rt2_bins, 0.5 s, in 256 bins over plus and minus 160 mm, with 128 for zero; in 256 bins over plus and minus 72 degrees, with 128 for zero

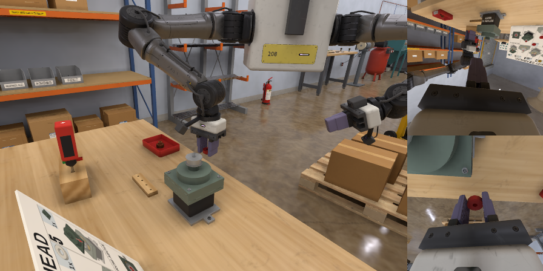R 410 -312 126, 1 0 -100, -61 -79 -1, 28. L 442 31 230, -4 -91 -42, 100 -4 0, 0. Base. Camera 1073 -327 467, -91 0 -41, -1 100 2

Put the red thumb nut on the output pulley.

0 193 107 174 128 128 185 254 128 128 128 128 128 128 254 128 128 128
